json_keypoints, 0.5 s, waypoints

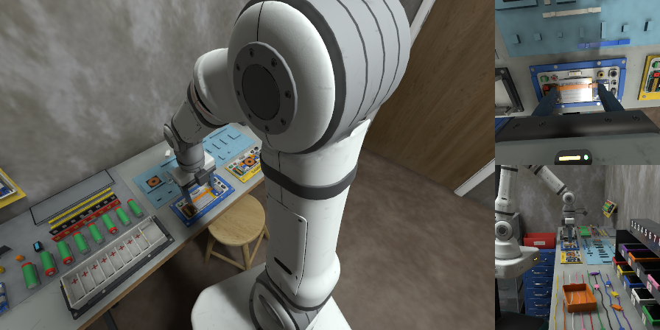R 400 110 38, 1 0 -100, 39 -92 0, 73. Camera -3 120 557, 63 -26 -73, -38 -92 0
{"arm": {"points": [399.1, 109.9, 158.1, 381.7, 152.5, 37.9, 418.0, 67.1, 38.2]}}

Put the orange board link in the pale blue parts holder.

{"arm": {"points": [395.8, 111.6, 144.8, 378.1, 154.2, 24.7, 414.5, 68.8, 24.9]}}
